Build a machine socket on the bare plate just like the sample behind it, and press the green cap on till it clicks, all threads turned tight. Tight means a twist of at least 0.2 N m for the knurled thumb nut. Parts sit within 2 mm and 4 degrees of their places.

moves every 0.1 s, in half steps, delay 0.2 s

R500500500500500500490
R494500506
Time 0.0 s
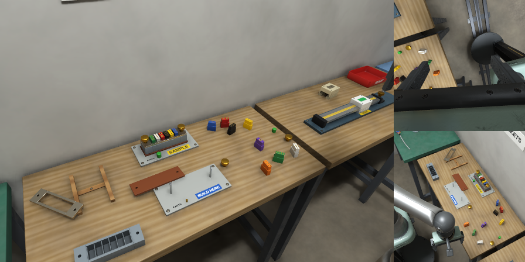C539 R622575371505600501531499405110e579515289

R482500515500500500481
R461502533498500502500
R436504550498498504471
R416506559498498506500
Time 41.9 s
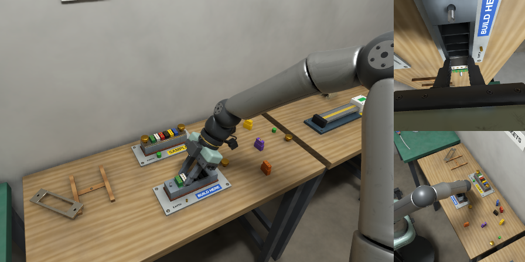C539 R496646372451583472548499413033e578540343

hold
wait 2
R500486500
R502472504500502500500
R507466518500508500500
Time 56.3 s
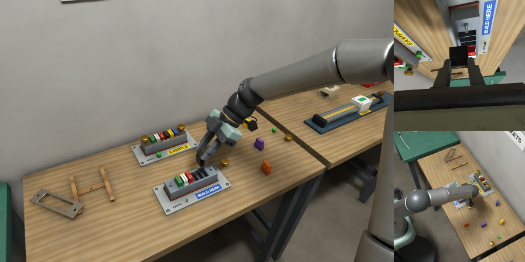C539 R505633380446579473545500411028e586536338

R492524488
R498520496
R500512500
hold
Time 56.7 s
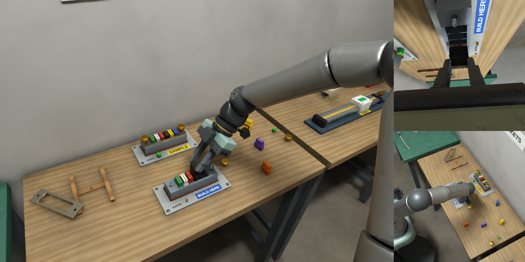C539 R503638376447579471548500412028e585538340

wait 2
R500502500
R500504502500500498500
R500506502502500496500
R500508500
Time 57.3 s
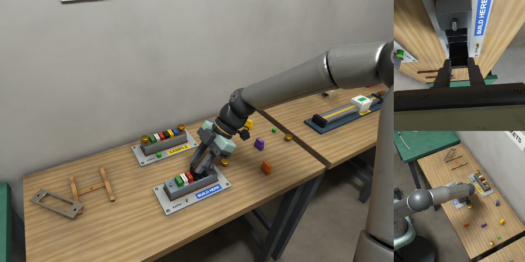C539 R503639376447580471548500412028e584538340

R500510498
R500512500
R500510500
R502510500
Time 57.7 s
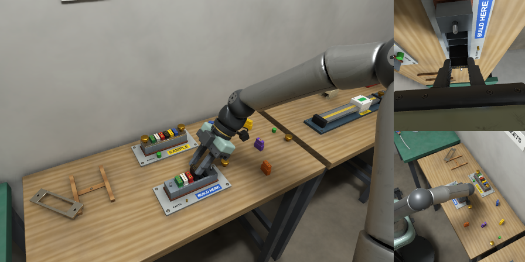C539 R503641376448581472548500412028e584539341

R500512500
R500512500
R500510500
R500510500
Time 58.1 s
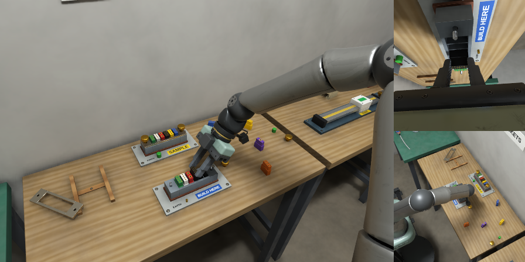C539 R503643376448581472548500412028e584540342

R500510500
R500510500
R500508500
hold
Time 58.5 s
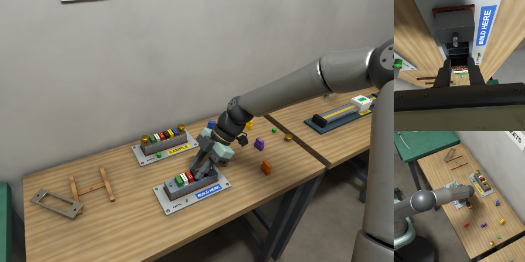C539 R503645376448581472548500412028e584541343

hold
R500500500
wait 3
R500500500500500500510
hold
hold
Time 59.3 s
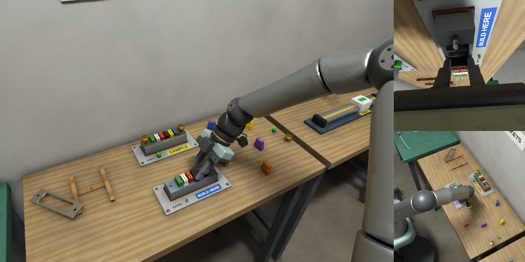C539 R503646376448581472548500412028e584541344

hold
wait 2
R500486500
R502472504500502500500
R511466518500512500500
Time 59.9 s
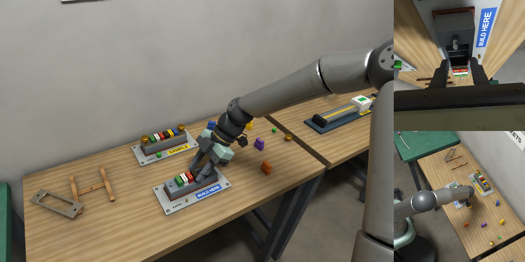C539 R503645376448581472548500412038e584540343

R521468537500524500500
R528474553500542500500
R534480565500560500500
R538486569500570500500
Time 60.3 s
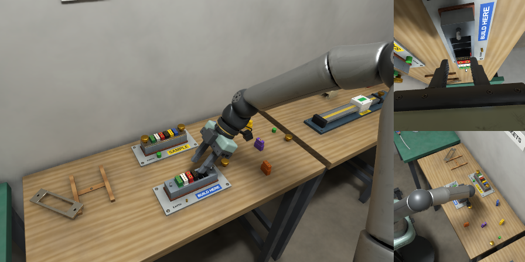C539 R506638382445581479535500407038e586536337

R540492571500574500503
R540496569500574500500
R542496567500574500500
R540498563502574500500
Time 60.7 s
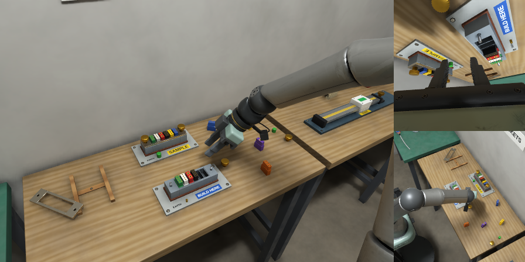C539 R515636397442581511482500402041e587531331

R540500561502574500504
R540500559500574500500
R540502557500572500500
R537502549500564498500
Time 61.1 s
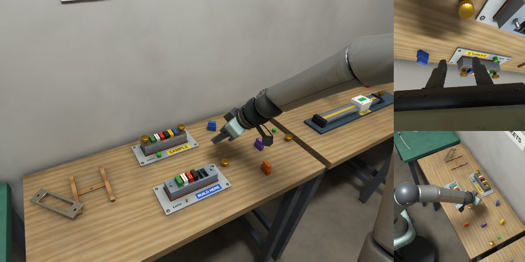C539 R525635411457580541431500428045e578527326

R531502541500554498500e412498489
R527502535502548498500e414506493
R531504537500548500503e402514495
R529504537500550500500e394522495
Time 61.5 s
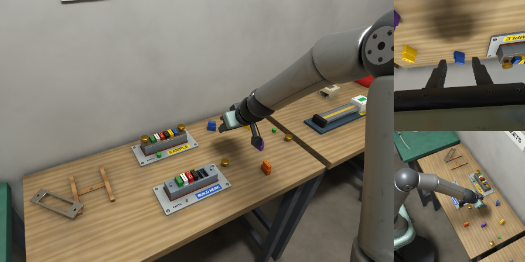C539 R532636422480581556406500466045e559527325

R531506537500552498500e390534499
R539508543500560498500
R546510551500570498500
R546512553500572498500
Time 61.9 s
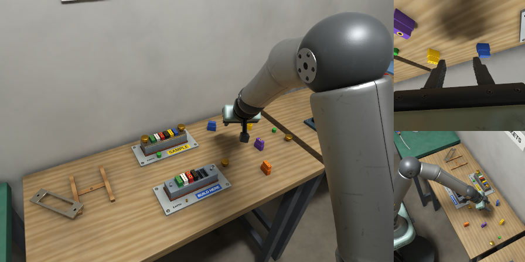C539 R540637430503581559400499505048e535535325

R544516553500568498500
R541520547500556498500
R535524541502542498500
R525522529502524500500
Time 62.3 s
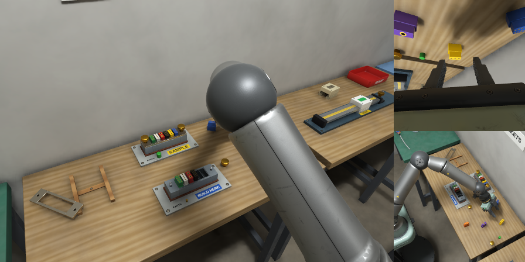C539 R550639442533580550416500555048e513558333

R515518518500510500500
R508510508
hold
hold
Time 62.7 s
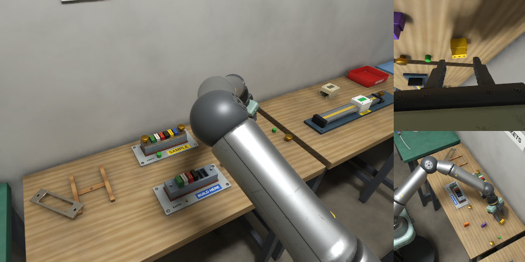C539 R555644448541580544426500568048e512566339

R504508504
R504518508
R506524508
R504524506500500500489
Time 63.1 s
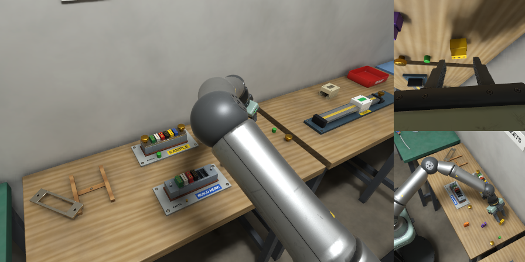C539 R555646449541580544426500567048e512567340

R502518504
R502512500
hold
R500502500
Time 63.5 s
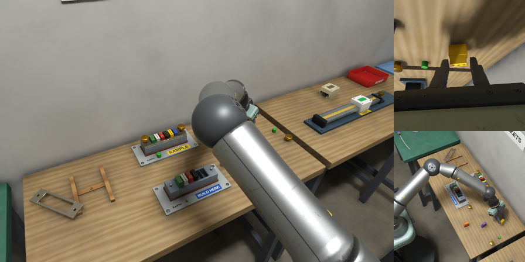C539 R556650450541580544426500567037e513569342

hold
R500500500500500500463
hold
hold
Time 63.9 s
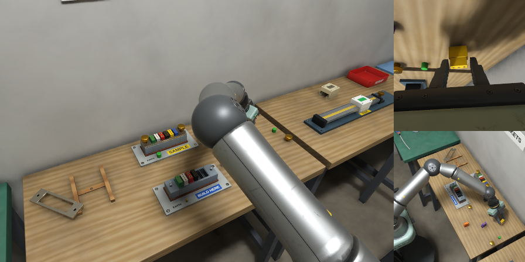C539 R556650449541580544426500567034e513570342

hold
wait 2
R500488500
R498472498500498500500
R486456486500482500500
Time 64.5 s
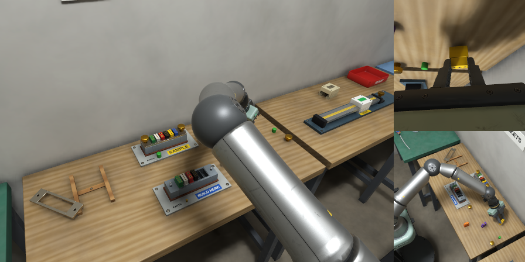C539 R556649449541580544426500567028e513569341

R475446473500466500500
R467450461500450500500
R461466453498440502500
R458476449498434502500
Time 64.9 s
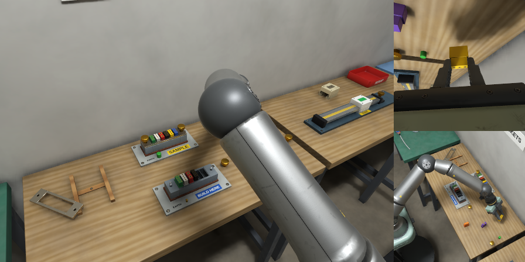C539 R550638443525580554409500542028e518552333

R454482449500430500500
R455484453500434500500e629428482
R461486455500438502500e622450490
R463490457498442502500e616466496
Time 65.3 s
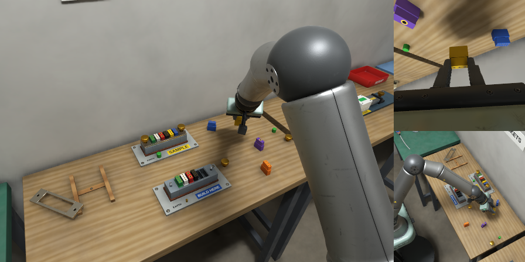C539 R540634432496580560400500493028e544532326

R465492459498444500500e606480499
R467494459498442500500e592490499
R463494453498438502500e584496501
R462494447500432504500e576500504
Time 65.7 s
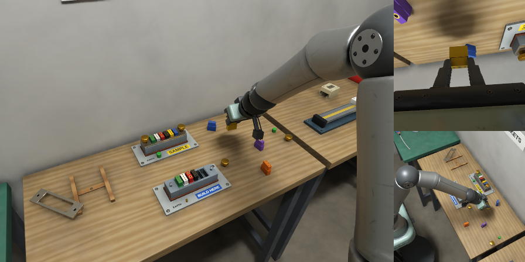C539 R533632422471581552413501450028e566526325

R460494443500428502500e562506508
R460498441498426502500e548510511
R462500439496426502500
R462500437498428502500
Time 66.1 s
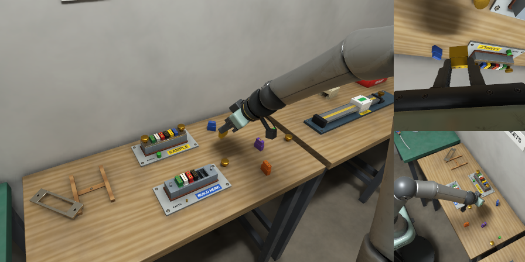C539 R525631410450580533446501416028e579527325

R462500435498428502500
R464500433498428500500
R464502433498430500500
R464504431498432500500
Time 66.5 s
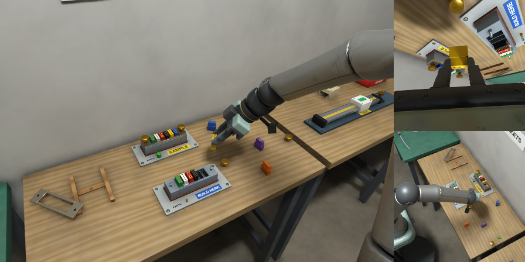C539 R516630396440580501500501400028e582530329

R464506433500442500500
R468510439500454500500
R475518455500472500500
R487528476498488500500
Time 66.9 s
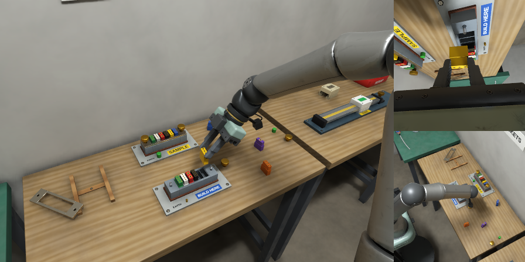C539 R508632381446581475543500410028e580532334

R494528490
R498522498
R500512500
hold
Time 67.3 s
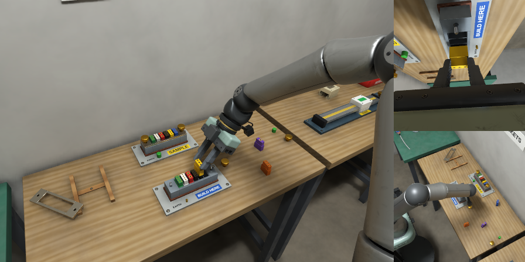C539 R506637378448580471548500412028e580535337

hold
hold
R502502500502500500500
R502506500
R502508500
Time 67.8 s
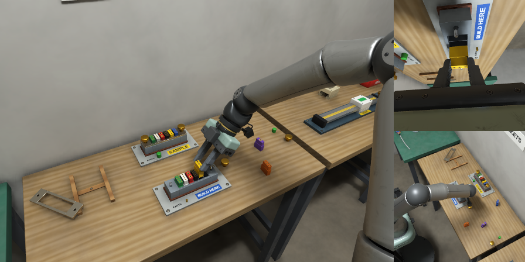C539 R507638378448580472548500412028e580535337

R502510502500500498500
R500512500
R498512500
R500510500
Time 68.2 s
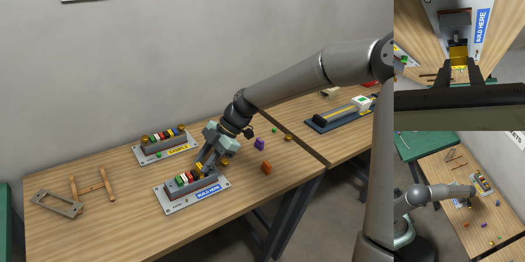C539 R507640378449581472548500412028e580536338

R500510500
R500510500
R500512500
R500512500
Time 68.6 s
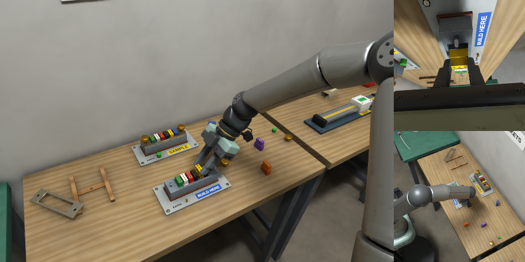C539 R507643378448581472548500412028e580537340

R500510500
R500510500
R500510500
R500506500
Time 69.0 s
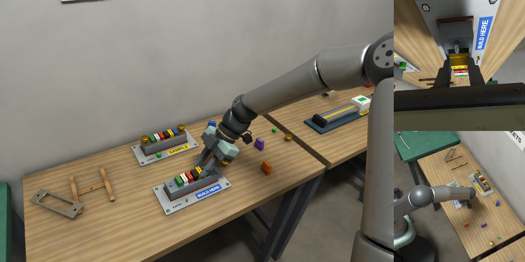C539 R507645378448581472548500412028e580538341

hold
hold
R500504500500500500510
hold
R500502500
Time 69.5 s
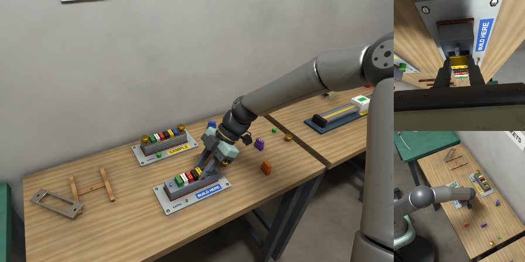C539 R507646378448581472548500412038e580539342

hold
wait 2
R500486500
R500472500
R500464504500502500500
